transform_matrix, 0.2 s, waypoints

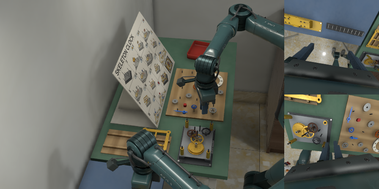R 397 -124 102, -1 -1 -100, 37 -93 0, 15. L 515 307 173, 0 0 -100, 0 -100 0, 110. Base. Camera 323 913 1139, 21 -70 -68, -97 -22 -7
right matrix: 0.930 0.367 -0.005 0.397 0.367 -0.930 -0.006 -0.124 -0.007 0.004 -1.000 0.102; gripper: 0.015
left matrix: 1.000 0.001 0.001 0.515 0.001 -1.000 0.000 0.307 0.001 0.000 -1.000 0.173; gripper: 0.110
base: 0.000 0.000 0.000

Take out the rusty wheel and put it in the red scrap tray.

right matrix: 0.994 0.114 0.000 0.415 0.114 -0.994 0.001 -0.082 0.001 -0.001 -1.000 0.113
base: -0.001 0.000 0.000
